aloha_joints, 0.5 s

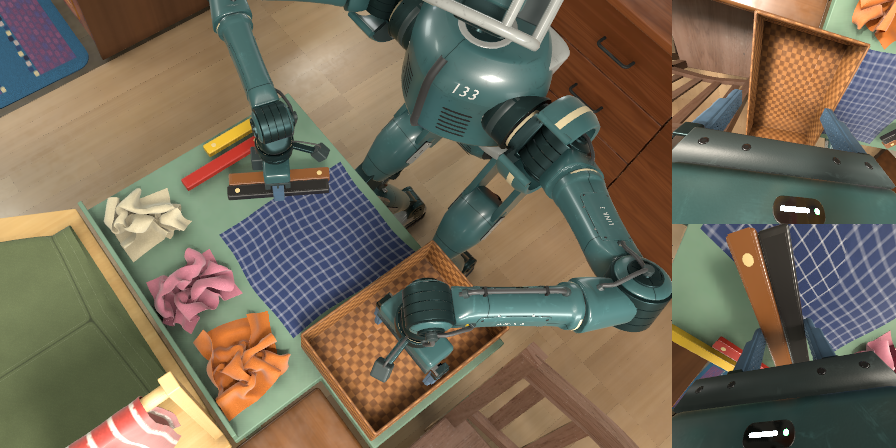R joints 103 32 -101 108 -81 82 -74, 415 -92 75, 0 1 -100, 52 85 0, 53. L joints 128 56 -114 93 111 -97 34, 460 328 205, 0 0 -100, 0 -100 0, 110. Torso joints 246. Base. Camera 734 437 1212, -28 -31 -91, -79 61 4
[2.233, 0.983, -1.996, 1.625, 1.929, -1.693, 0.587, 1.00, 1.796, 0.555, -1.764, 1.885, -1.405, 1.438, -1.290, 0.48, 0.246, 0.000, 0.000, 0.000]

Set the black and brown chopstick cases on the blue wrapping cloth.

[2.232, 0.984, -1.997, 1.626, 1.929, -1.692, 0.588, 1.00, 1.805, 0.441, -1.776, 1.803, -1.383, 1.419, -0.960, 0.43, 0.246, 0.000, 0.000, 0.000]
